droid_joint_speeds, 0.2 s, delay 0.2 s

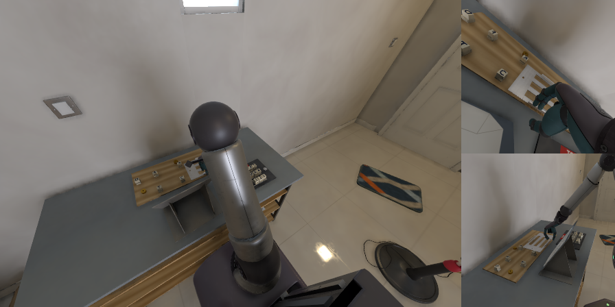R joints -2 33 -13 110 -117 -11 114, 552 -47 847, -8 -1 -100, 100 -2 -8, 26, tips 15 26 124, 24 67 125, 7 67 126, -10 41 66, -21 39 59. Torso joints 629. Base. Head -31 44. Camera 13 111 1518, 61 -37 -70, -51 -86 0

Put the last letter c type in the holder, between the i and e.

[-1.27, 0.62, -1.01, -0.37, -0.31, -0.17, 1.15, 0.73, 0.000, 0.000, 0.000, 0.000, 0.000, 0.000, 0.000, 0.000, 0.000, 0.000, 0.000, 0.000, 0.000, 0.000, 0.000, -0.002, 0.000, 0.000, 0.00, 0.00, 0.00]
